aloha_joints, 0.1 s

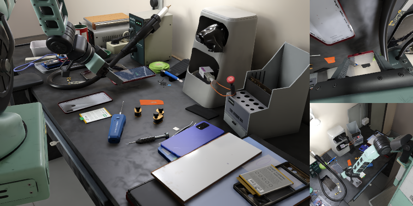R joints -77 64 -3 86 -85 34 -38, 517 471 53, 67 22 -71, -22 97 9, 74. Torso joints 680. Camera 339 -527 493, 27 84 -47, 95 -31 0
[-1.342, 1.111, -0.055, 1.503, -1.489, 0.597, -0.668, 0.67, 0.680]

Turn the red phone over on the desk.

[-1.337, 1.051, -0.066, 1.534, -1.454, 0.589, -0.378, 0.61, 0.680]
